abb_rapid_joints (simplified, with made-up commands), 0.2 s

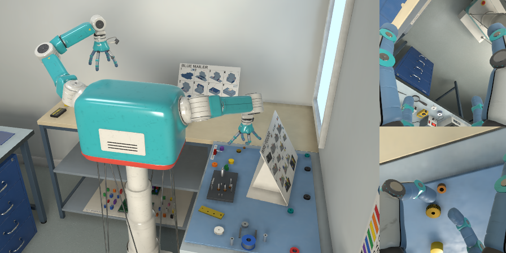R joints 61 57 -89 60 -83 59 -15, 511 -452 48, -1 0 -100, -87 -50 1, 24, tips 0 -19 112, 92 0 112, 0 19 111, -96 0 109. L joints 92 73 -55 100 -69 113 -37, 416 308 486, 0 0 -100, 0 -100 0, 126, tips 0 73 123, 73 0 123, 0 -73 123, -73 0 123. Torso joints 600. Base. Camera -1319 -544 1175, 85 19 -49, 22 -98 0
T_ROB_R: MoveAbsJ [61.0,56.6,-88.6,60.2,-83.3,59.0,-15.5], v10, fine, tool0;
T_ROB_R: g_MoveTo 24.4;
T_ROB_R: Set_thumb [0.0,-19.2,111.5];
T_ROB_R: Set_index [92.0,0.0,112.2];
T_ROB_R: Set_middle [0.0,18.6,111.4];
T_ROB_R: Set_ring [-96.3,0.0,108.5];
T_ROB_L: MoveAbsJ [91.6,72.6,-54.7,99.6,-69.2,112.5,-36.7], v10, fine, tool0;
T_ROB_L: g_MoveTo 126.1;
T_ROB_L: Set_thumb [0.0,72.7,123.1];
T_ROB_L: Set_index [72.8,0.0,123.1];
T_ROB_L: Set_middle [0.0,-72.8,123.1];
T_ROB_L: Set_ring [-72.8,0.0,123.1];
Set_torso [599.6];
Set_base [0.0,0.0,0.0];

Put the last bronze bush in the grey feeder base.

T_ROB_R: MoveAbsJ [59.8,54.8,-88.6,58.1,-83.4,57.9,-16.1], v80, fine, tool0;
T_ROB_R: g_MoveTo 15.1;
T_ROB_R: Set_thumb [0.0,-15.7,109.5];
T_ROB_R: Set_index [95.4,0.0,109.3];
T_ROB_R: Set_middle [0.0,14.1,108.9];
T_ROB_R: Set_ring [-94.8,0.0,109.0];
